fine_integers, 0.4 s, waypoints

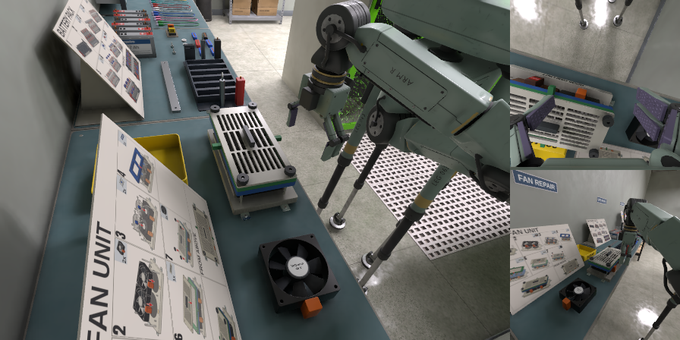R 507 -48 138, 0 0 -100, 0 100 0, 120. Base. Camera 919 263 513, -46 -55 -70, -82 57 9
50732,-4819,13847,-4,-31412,22,11997,0,0,0

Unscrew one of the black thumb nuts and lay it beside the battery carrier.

50711,-4856,13856,-2,-31415,-1,12000,801,-6795,-1643
